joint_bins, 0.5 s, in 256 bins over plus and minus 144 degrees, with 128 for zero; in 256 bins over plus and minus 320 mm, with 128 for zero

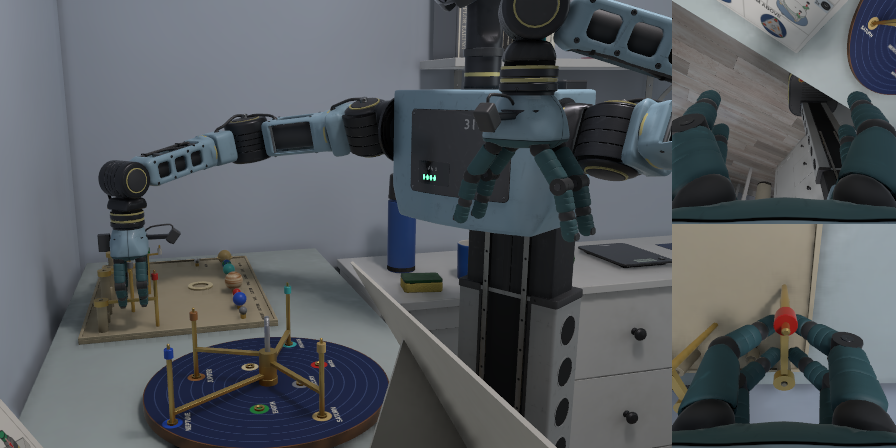R joints 71 73 -80 84 86 -81 -49, 473 -461 69, 0 1 -100, 50 87 0, 5, tips 19 -10 132, 19 11 132, -19 11 132, -19 -10 132. L joints 113 69 -85 120 -69 108 -35, 371 262 307, 0 0 -100, 0 -100 0, 112, tips 19 66 131, 19 -66 131, -19 -66 131, -19 66 131. Torso joints 723. Base. Camera 1007 615 448, -69 -70 -21, -71 70 0

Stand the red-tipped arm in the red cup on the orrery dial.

129 129 129 129 128 126 128 0 128 138 121 128 113 115 128 114 115 128 142 115 128 128 128 128 128 128 128 255 128 128 128 128 128 128 128 128 128 128 128 128 128 128 128 128
